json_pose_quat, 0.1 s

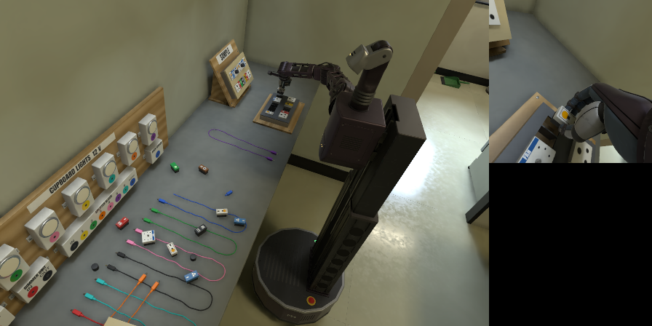R 345 -680 95, 0 0 -100, -12 -99 0, 18, tips 12 25 104, 20 55 105, 5 55 105, -9 36 47, -18 35 43. Base. Camera 272 942 1026, 10 -71 -70, -97 -23 10
{"arm": {"position": [0.345, -0.680, 0.095], "rotation": [0.002, 0.998, -0.062, 0.001], "gripper": 0.018, "thumb": [0.012, 0.025, 0.104], "index": [0.020, 0.055, 0.105], "middle": [0.005, 0.055, 0.105], "ring": [-0.009, 0.036, 0.047], "little": [-0.018, 0.035, 0.043]}, "base": [0.000, 0.000, 0.000]}

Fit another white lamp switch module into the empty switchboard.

{"arm": {"position": [0.346, -0.680, 0.089], "rotation": [-0.002, 0.998, -0.067, -0.001], "gripper": 0.003, "thumb": [0.013, 0.035, 0.102], "index": [0.019, 0.049, 0.103], "middle": [0.005, 0.050, 0.103], "ring": [-0.009, 0.036, 0.046]}}
